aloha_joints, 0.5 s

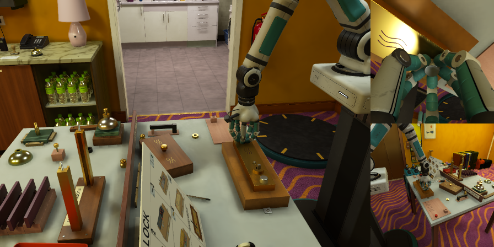R joints -9 34 122 0 24 117, 486 66 79, -1 0 -100, -33 -94 0, 18, tips 0 -17 145, 16 -5 146, 10 13 146, -10 13 146, -17 -6 146. Torso joints 775. Base. Camera 808 1014 662, -9 -88 -47, -99 11 -1
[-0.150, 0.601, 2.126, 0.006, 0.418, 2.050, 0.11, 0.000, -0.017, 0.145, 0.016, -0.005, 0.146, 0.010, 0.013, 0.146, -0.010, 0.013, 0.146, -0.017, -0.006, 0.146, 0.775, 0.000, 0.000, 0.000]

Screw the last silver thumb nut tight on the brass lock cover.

[-0.151, 0.598, 2.126, 0.001, 0.418, 2.917, 0.12, 0.000, -0.018, 0.145, 0.017, -0.005, 0.146, 0.010, 0.014, 0.147, -0.010, 0.013, 0.146, -0.017, -0.005, 0.146, 0.775, 0.000, 0.000, 0.000]
